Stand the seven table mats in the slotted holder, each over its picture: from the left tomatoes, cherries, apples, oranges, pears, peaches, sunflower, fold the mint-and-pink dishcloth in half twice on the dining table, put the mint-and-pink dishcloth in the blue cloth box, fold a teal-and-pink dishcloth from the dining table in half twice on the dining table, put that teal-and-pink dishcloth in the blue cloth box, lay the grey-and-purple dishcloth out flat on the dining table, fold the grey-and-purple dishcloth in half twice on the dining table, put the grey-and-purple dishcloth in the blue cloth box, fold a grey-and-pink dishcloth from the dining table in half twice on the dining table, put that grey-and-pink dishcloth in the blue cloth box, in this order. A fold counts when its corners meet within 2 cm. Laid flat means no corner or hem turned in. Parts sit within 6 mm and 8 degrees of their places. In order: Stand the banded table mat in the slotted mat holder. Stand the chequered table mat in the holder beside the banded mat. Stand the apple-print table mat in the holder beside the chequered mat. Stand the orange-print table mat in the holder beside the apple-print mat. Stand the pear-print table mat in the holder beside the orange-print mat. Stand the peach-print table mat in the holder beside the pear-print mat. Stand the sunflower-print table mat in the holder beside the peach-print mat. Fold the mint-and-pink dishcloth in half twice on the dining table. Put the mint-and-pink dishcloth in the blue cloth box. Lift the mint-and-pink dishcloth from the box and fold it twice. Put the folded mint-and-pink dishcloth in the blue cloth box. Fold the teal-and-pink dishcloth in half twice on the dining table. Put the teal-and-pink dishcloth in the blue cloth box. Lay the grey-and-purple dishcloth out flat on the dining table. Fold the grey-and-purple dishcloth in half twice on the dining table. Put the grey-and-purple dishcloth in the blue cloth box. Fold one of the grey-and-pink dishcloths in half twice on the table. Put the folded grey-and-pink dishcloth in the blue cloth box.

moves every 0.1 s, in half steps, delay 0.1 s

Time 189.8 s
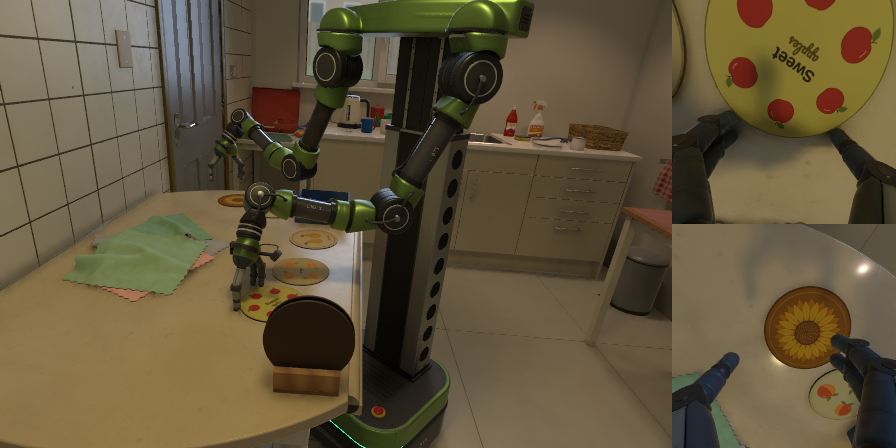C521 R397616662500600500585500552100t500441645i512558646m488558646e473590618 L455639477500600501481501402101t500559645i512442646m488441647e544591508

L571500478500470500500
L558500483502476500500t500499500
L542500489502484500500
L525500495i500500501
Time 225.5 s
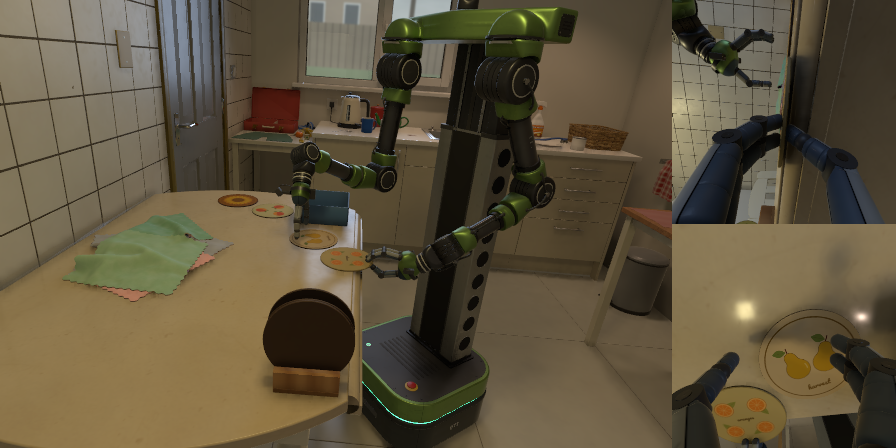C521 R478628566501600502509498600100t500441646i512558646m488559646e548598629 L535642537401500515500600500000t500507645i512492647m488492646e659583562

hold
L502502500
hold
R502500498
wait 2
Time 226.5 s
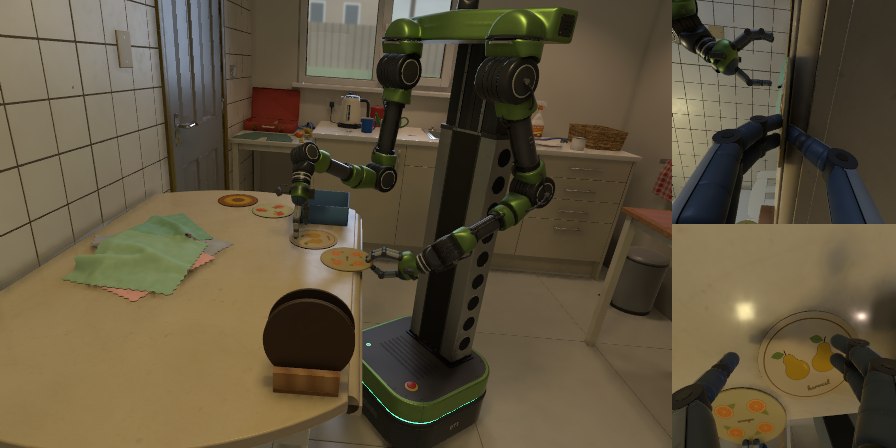C521 R476628570501600502515498599100t500441646i512558646m488559646e548598630 L535641537401500515500600500000t500507645i512492647m488492646e659583562

R454494581500530500500 L502462500
R464496562500522502500 L502452500
R477496542500516502500 L498444498498502500500t500471481m500524486
R489498521 L491438489494504501500
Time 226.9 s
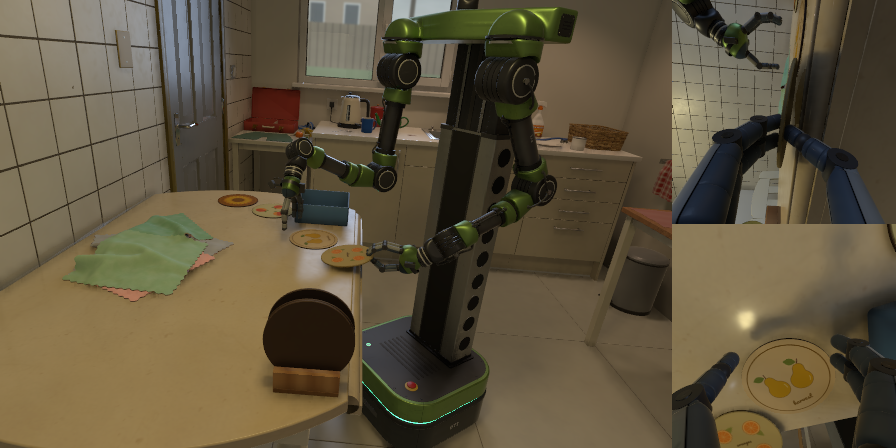C521 R469627582501600501529499596100t500441646i512558646m488559646e549598631 L535634537401500515500600499000t500506645i512492647m488491646e662581563

R497498510 L481438477486508500500
L468446464478514501500
L460456451470518500500
R500500500 L455464442466522502500
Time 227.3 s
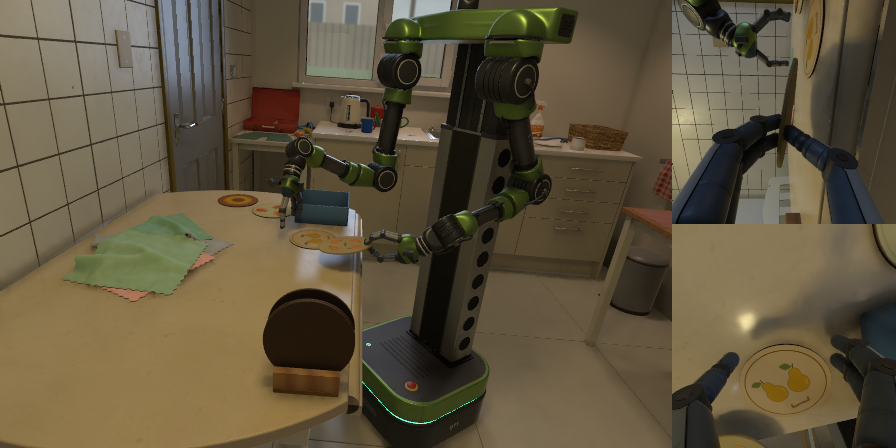C521 R468627583500600501530499595100t500441646i512558646m488559646e549598631 L530624531403503523499599485000t500506645i512492647m488491646e655584567

L453466436464522500500
L454466434464522500500
L454462432464520498500
L456460430464520496500
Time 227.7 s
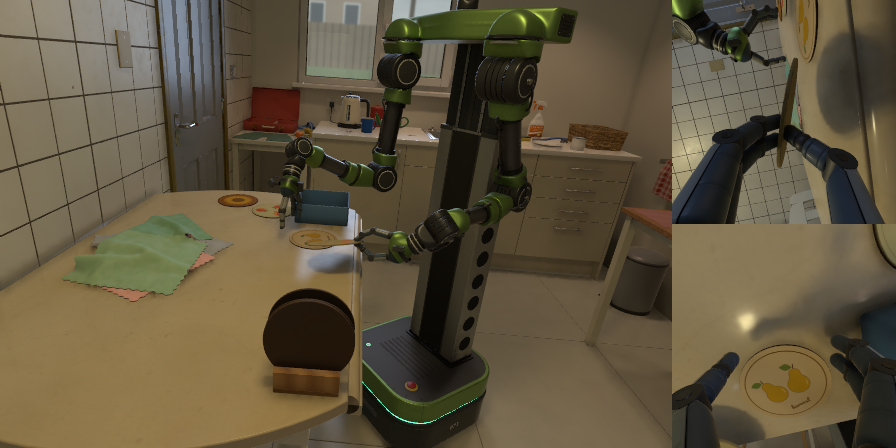C521 R468627583500600501530499595100t500441646i512558646m488559646e549598631 L523619521406508533497594467000t500506645i512492647m488491646e641591564

R502498500 L459456426464518496500
L459456422462518495500
L461454421463518493500
L462454419463518491500t500472482m500525485
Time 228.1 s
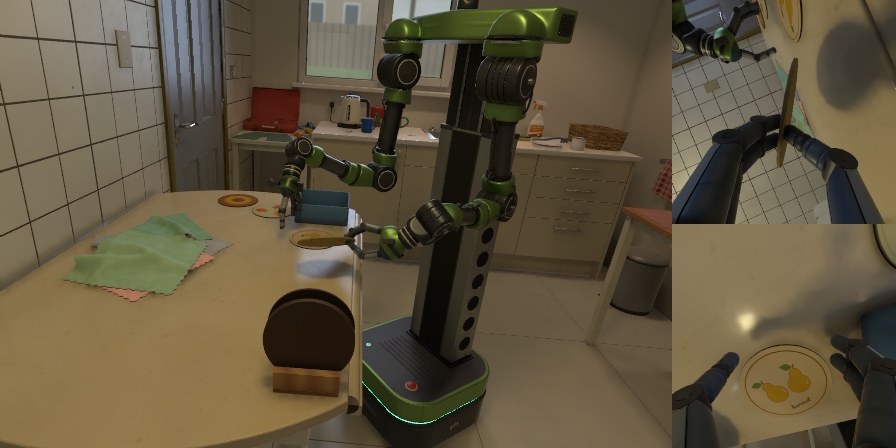C521 R468627583500600501530499595100t500441646i512558646m488559646e549598631 L515612508411519541495585448000t500506645i512492647m488491646e628596554

L464454415463518491500
L464456411463518489500
L467456409463518489500
L469456406463516487500
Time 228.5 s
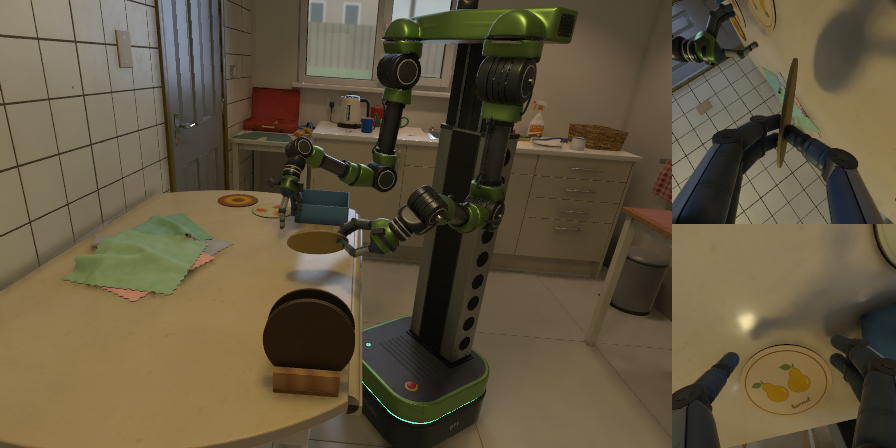C521 R468627583500600501530499595100t500441646i512558646m488559646e549598631 L509605493417534545492572431000t500506645i512492647m488491646e614598540

L471458404463514485500
L476458400463514485500
L478460399464514483500
L481460395464514483500
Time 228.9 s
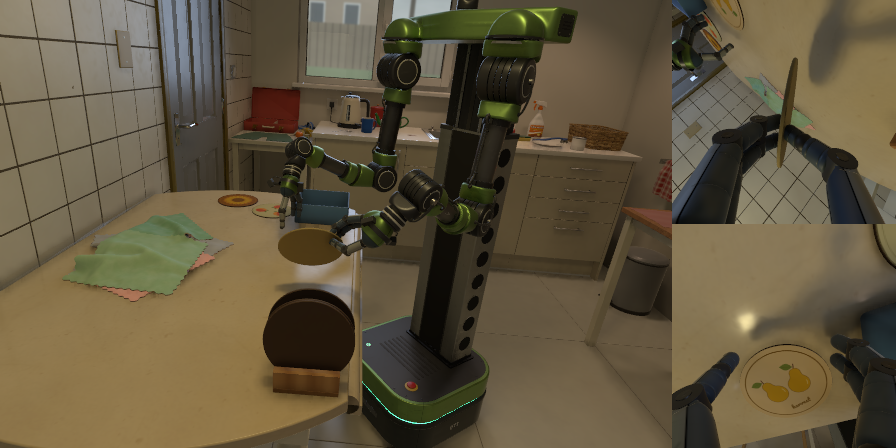C521 R468627583500600501530499595100t500441646i512558646m488559646e549598631 L504599476425550543491557418000t500506645i512492647m488491646e600597525

L483460393466514482500
L487462390466512480500
L491464390466512478500
L495468391466510478500
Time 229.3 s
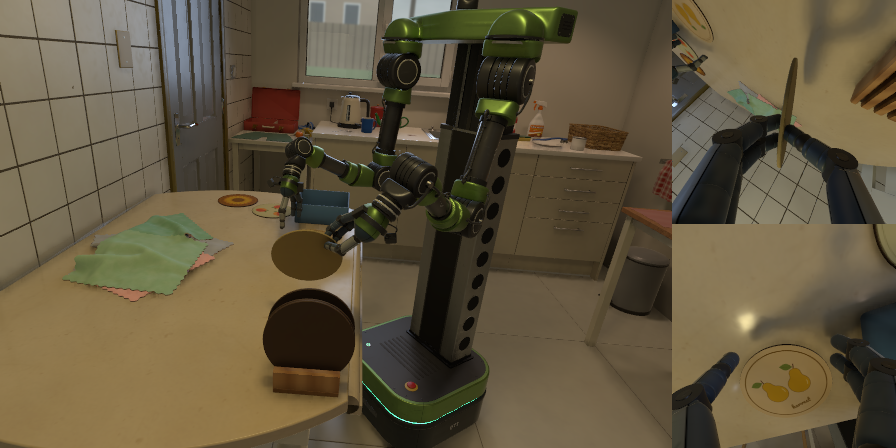C521 R468627583500600501530499595100t500441646i512558646m488559646e549598631 L502593457435566537490540409000t500506645i512492647m488491646e589591511

L499470391467510476500
L503474390469508476500
L505476390471508474500
L509482396473508475500
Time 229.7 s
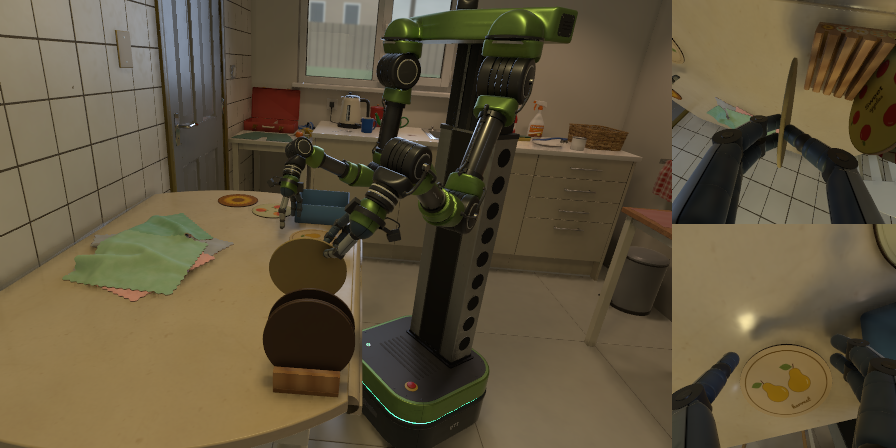C521 R468627583500600501530499595100t500441646i512558646m488559646e549598631 L502589438448581527488524404000t500506645i512492647m488491646e580582498

L509486410477506477500t500472483m500526485
L510490433482504484500
L507492457487502488500
L505494476
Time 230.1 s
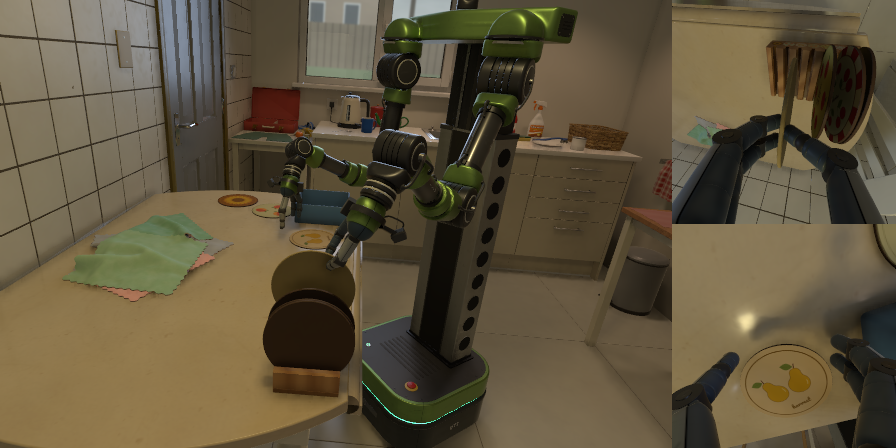C521 R468627583500600501530499595100t500441646i512558646m488559646e549598631 L503588424458589519487515402000t500506645i512492647m488492646e576576491

hold
hold
hold
hold
hold
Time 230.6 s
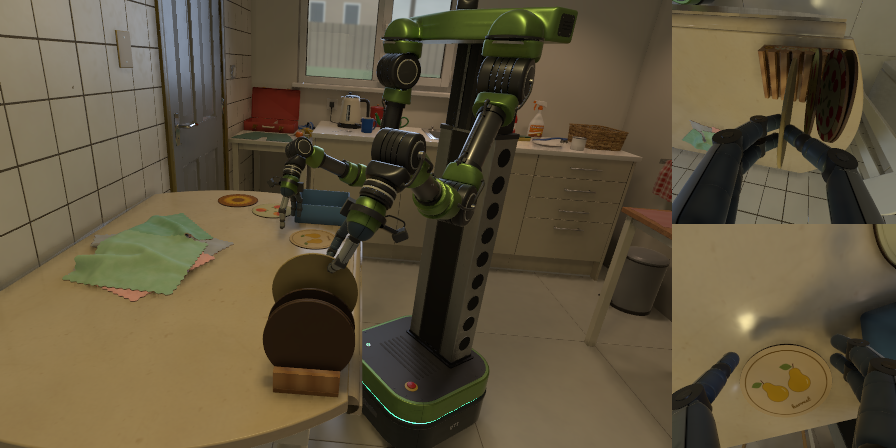C521 R468627583500600501530499595100t500441646i512558646m488559646e549598631 L504587423459590518488514402000t500506645i512492647m488492646e575575491

hold
L502496504
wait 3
L500500502498500500500
L500504500t500473484m500526484
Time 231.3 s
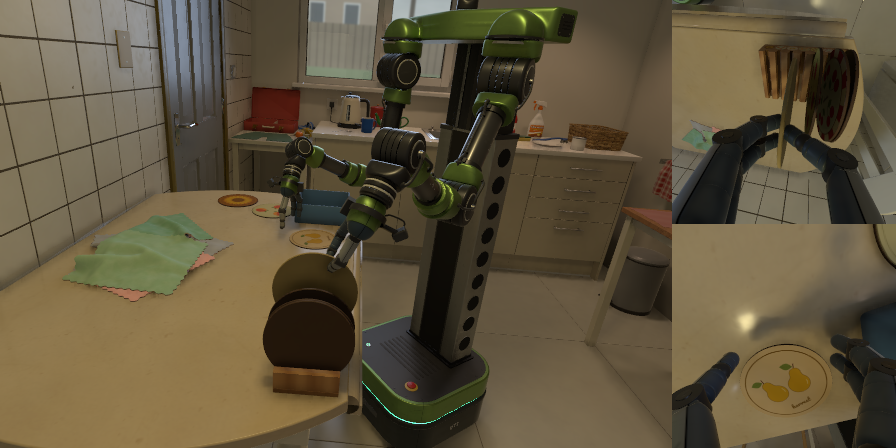C521 R468627583500600501530499595100t500441646i512558646m488559646e549598631 L504587423459590517488514402000t500506645i512492647m488492646e575575491

L500508498498498500500
L500512496498496502500
L501512494
L501514494496498502500
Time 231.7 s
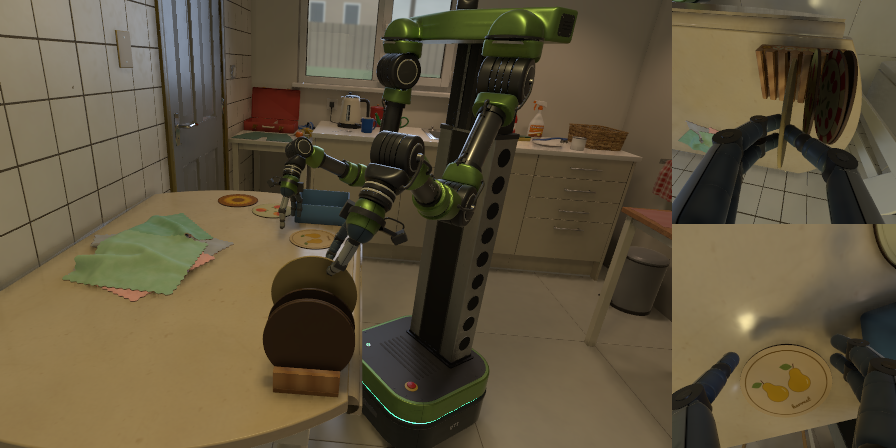C521 R468627583500600501530499595100t500441646i512558646m488559646e549598631 L503590422459590516489512401000t500507645i512492647m488492646e576576491

L500512496498498500500
L500510500
L500506502
L502506502
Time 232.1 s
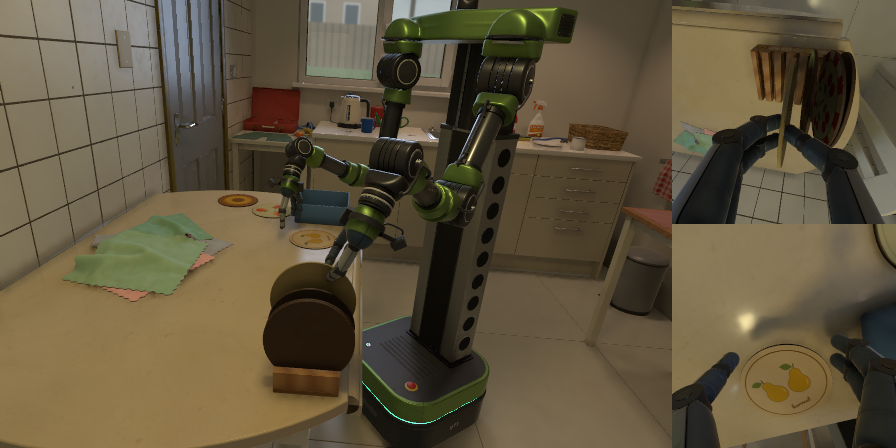C521 R468627583500600501530499595100t500441646i512558646m488559646e549598631 L503592421459590515490512401000t500507645i512492647m488492646e576577492

hold
hold
hold
L502498502498500500500
L502500502
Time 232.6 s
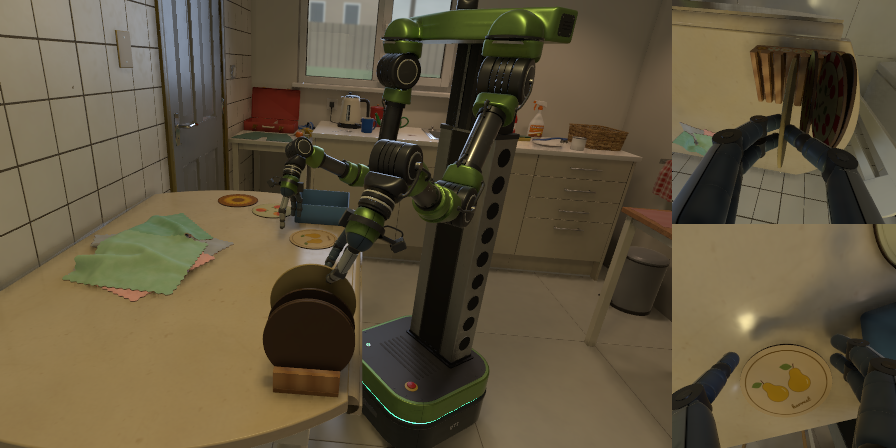C521 R468627583500600501530499595100t500441646i512558646m488559646e549598631 L503592421459590514490511401000t500507645i512492647m488492646e576577492

L502502502
L502504502
L502506502
L502506502
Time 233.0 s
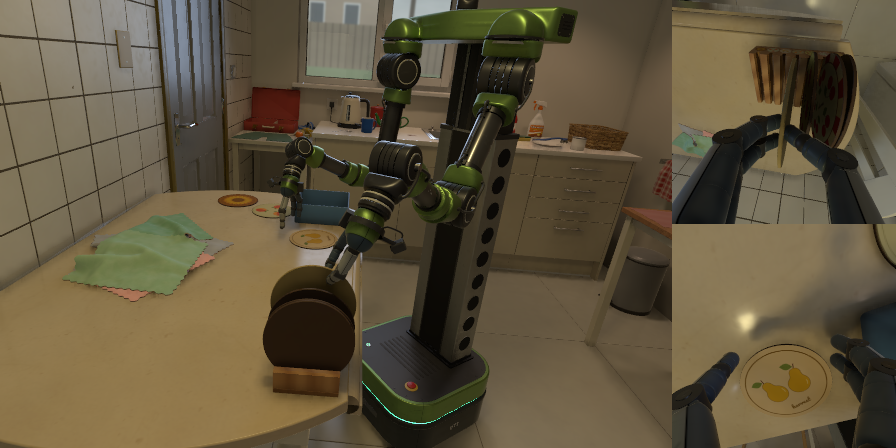C521 R468627583500600501530499595100t500441646i512558646m488559646e549598631 L503593421459590514490511401000t500507645i512492647m488492646e576577493

L500506502
L500506502
L502506502
L502504502
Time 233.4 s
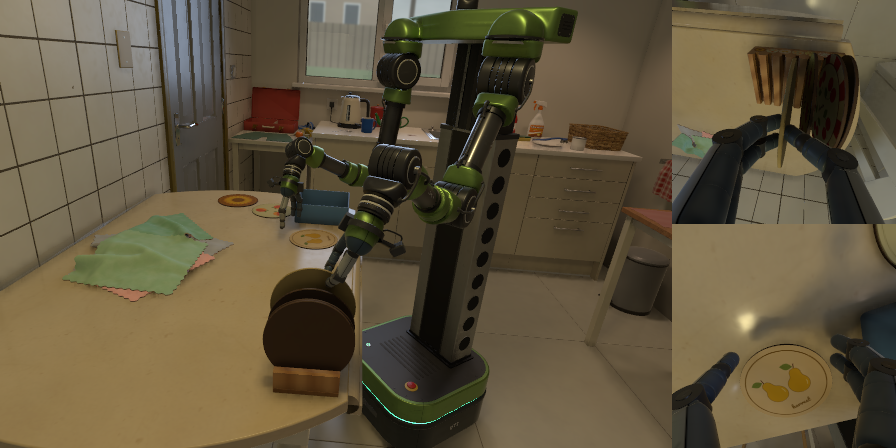C521 R468627583500600501530499595100t500441646i512558646m488559646e549598631 L503595421459590514490511401000t500507645i512492647m488492646e577578493

hold
L502500502
hold
Lt500474485i500528484m500527484
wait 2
L502500502498500502500
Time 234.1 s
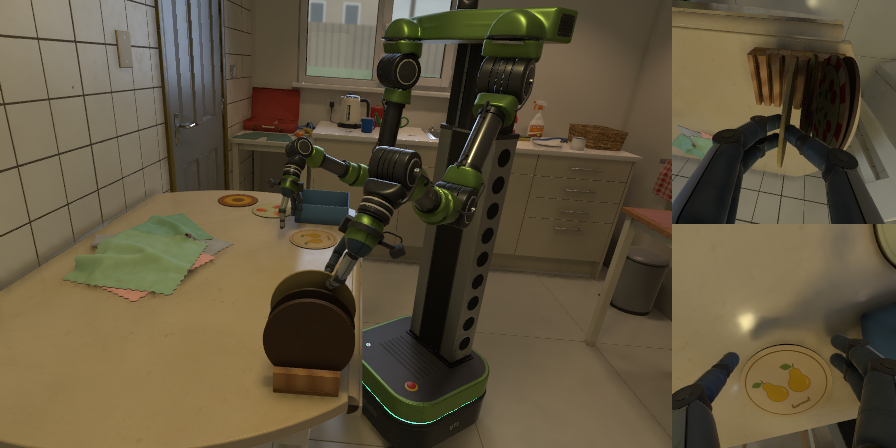C521 R468627583500600501530499595100t500441646i512558646m488559646e549598631 L503595421459590514490511401000t500507645i512492647m488492646e577578493

L502502504
L502506504
L502508504498500500500
L502510504496500500500
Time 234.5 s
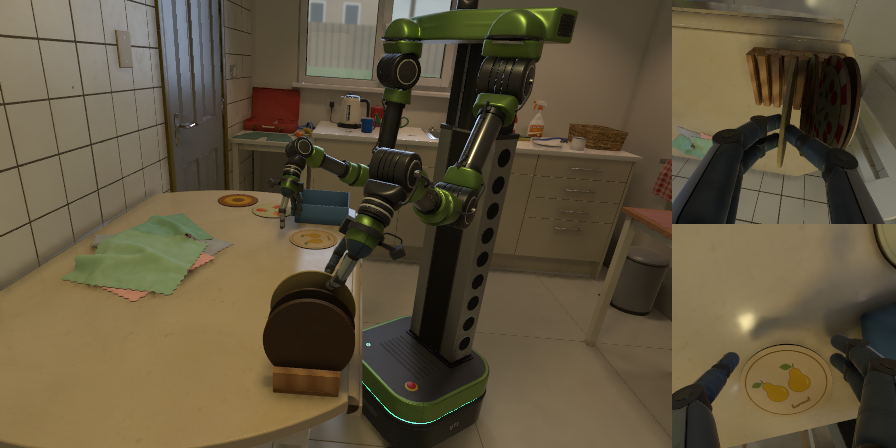C521 R468627583500600501530499595100t500441646i512558646m488559646e549598631 L503596422458590513490510401000t500507645i512492647m488492646e577579494

L502508504
hold
hold
hold
Lt500508501i500490499m500490499
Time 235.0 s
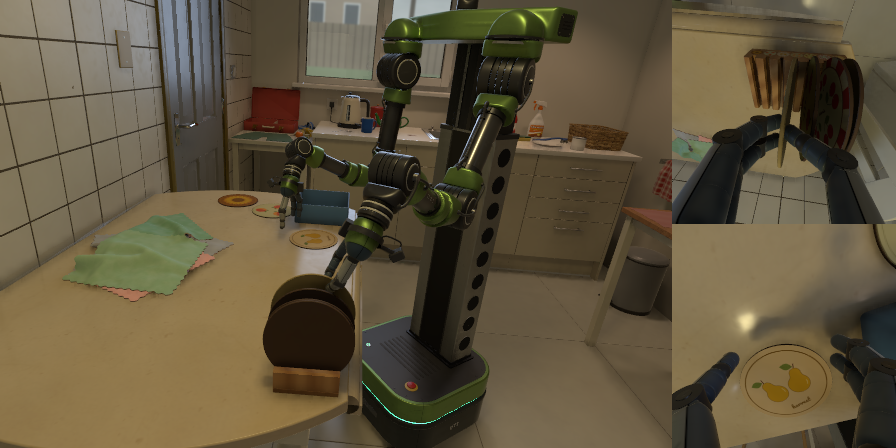C521 R468627583500600501530499595100t500441646i512558646m488559646e549598631 L503598422459590512490508401000t500507645i512492647m488492646e578579495

Lt500513501m500490498
Lt500516501i500490498m500490498
Lt500509501i500488499m500487499
Lt500498500i500491501m500491502
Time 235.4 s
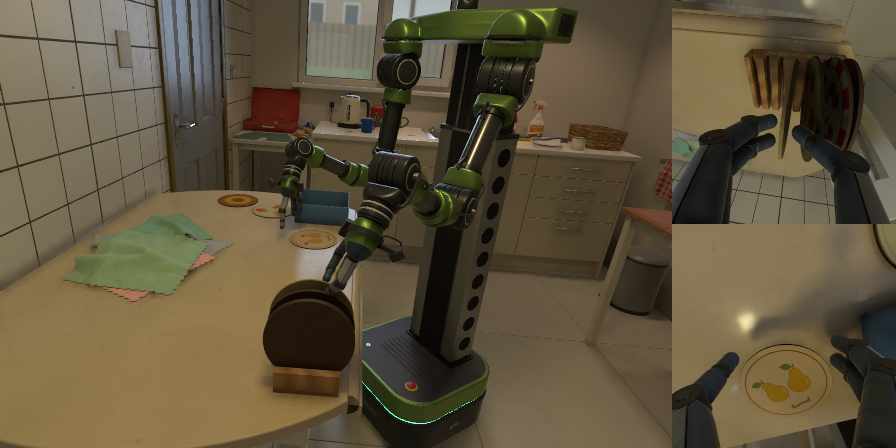C521 R468627583500600501530499595100t500441646i512558646m488559646e549598631 L503598422459590512490508401022t500521646i512482645m488481644e578579495

Lt500493500i500495502m500495503
Lt500493499m500500502
hold
Lt500498500i500501500
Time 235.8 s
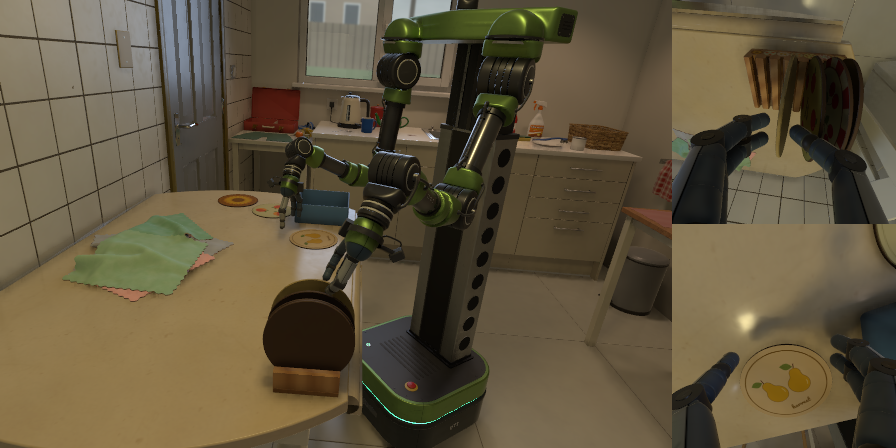C521 R468627583500600501530499595100t500441646i512558646m488559646e549598631 L503598422459590512490508401019t500513645i512477647m488477646e578579495

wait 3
R502502500 L502494502
R502504500 L504486502
R504510500 L506474503
R504514500 L508462503
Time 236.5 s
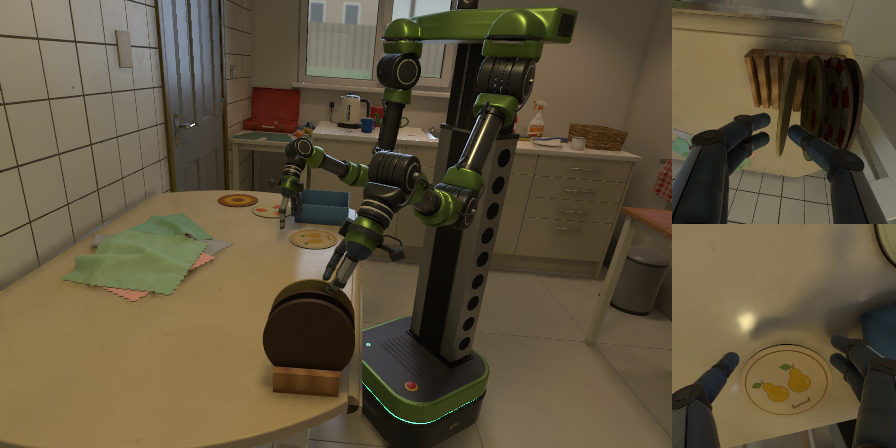C521 R468628583500600501530499595100t500441646i512558646m488559646e549598631 L504597422459590512490508401019t500513646i512477647m488477646e578579495

R506520501 L508456513504500502500
R508524501502500500500 L507460527507500505500
R508524499 L496494550513500512500
R506520499 L488530565516498514500
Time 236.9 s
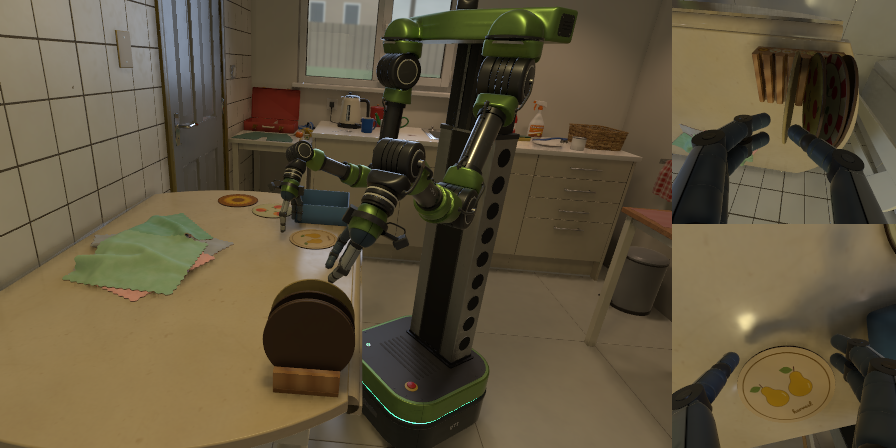C521 R469632583501600502530498595100t500441646i512558646m488559646e551598632 L504590426456589515490511401019t500513646i512477647m488477646e578579495

R504512500 L487540555513498512500
L492524531507500507500
hold
hold
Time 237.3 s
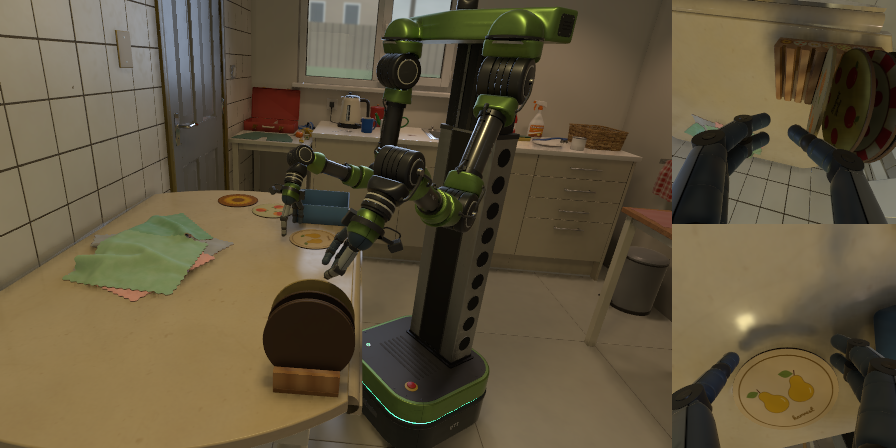C521 R470634583500600502530498595100t500441646i512558646m488559646e552598632 L502595432451585519490516402019t500513646i512477647m488477646e580583499

hold
hold
hold
R502504500 L492524531507498507500t500514500i500498500m500497500
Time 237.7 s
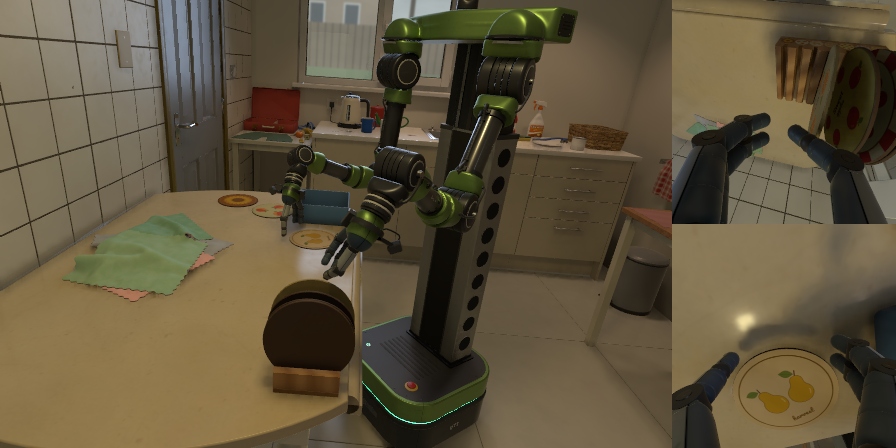C521 R470634583500600502530498595100t500441646i512558646m488559646e552598632 L502595432451585520489517402019t500513646i512477647m488477646e580583499

R504510500 L485550561514498514500t500515500i500497500
R504516500 L483570589522496519500i500497500
R504516500 L484570595524496519500
R506514501 L490568600526494519500m500499500
